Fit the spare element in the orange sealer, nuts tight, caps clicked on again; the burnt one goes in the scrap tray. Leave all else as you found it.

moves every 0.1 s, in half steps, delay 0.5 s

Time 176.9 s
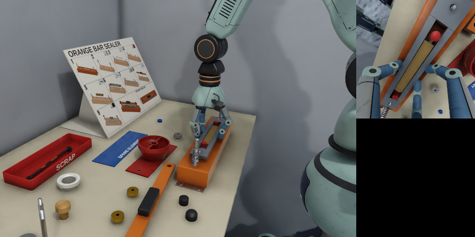C523 R531592446505600497406506533047t500461647i521518644m478518644e564453428

hold
R500500500t500509498i497495498m503495498
Rt500501500i499500500m501500500
Rt500498500i502501500m498501500
Rt500496500i504502500m496502500
Rt500492500i513505501m487505501
Ri515504502m485504502
Rt500499500i511502502m489502502
Rt500503499i508500501m492501501
Ri506500500m493500501
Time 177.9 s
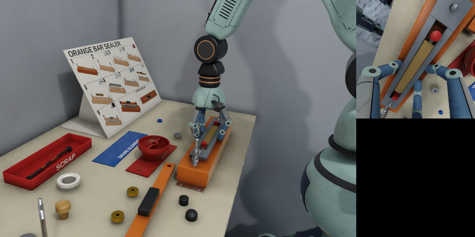C523 R531593446505600497406506533050t500459647i522519645m478519644e564454428

Ri506500500
R500500500m494500501
R500492500i501500500
R500484500i498500500
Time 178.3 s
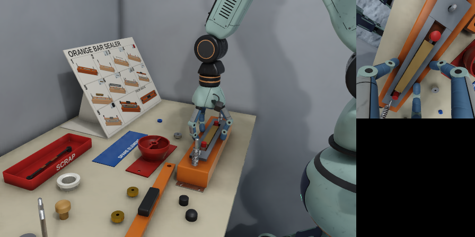C523 R531592446505600498406505533070t500453647i534523646m466522646e564453428

R500474500m501500500
R500476500m503500500
R500488500
hold
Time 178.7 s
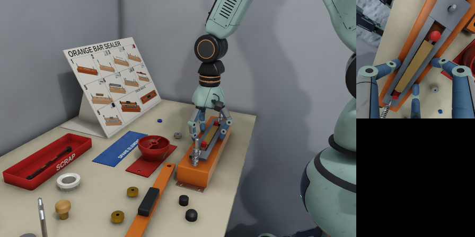C523 R531592446505600498406505533074t500456646i540522646m461522646e565453428

hold
R500482519t500506501i495497501m505497500
R499464540t500512501i490494501m511494500
R500462566t500512500i490494500m511494500
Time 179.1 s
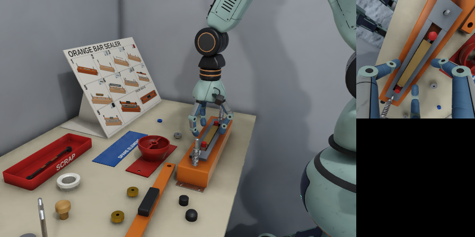C523 R531587446505600498406505533074t500456646i539522646m459522647e568451426

R500470585501500502500t500513500i489494500m511494500
R499478596t500506500i490494500m510495500
R501486599t500506500i495497500m505497500
R501492599503500501500t500502499i498499499m502499499
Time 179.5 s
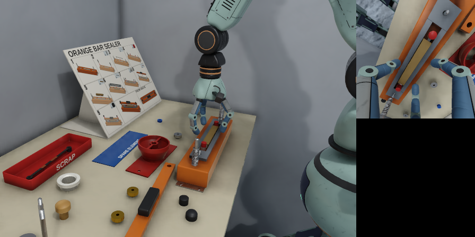C523 R531585448505600497406506533071t500457646i538522646m462522647e569450426

R501496599t500506499i495497498m505497498
R500502602503500501500t500501500i499500500m501500500
R500508604t500503499i495498499m504498499
R501512599503500503500t500499501i500500501m500500501
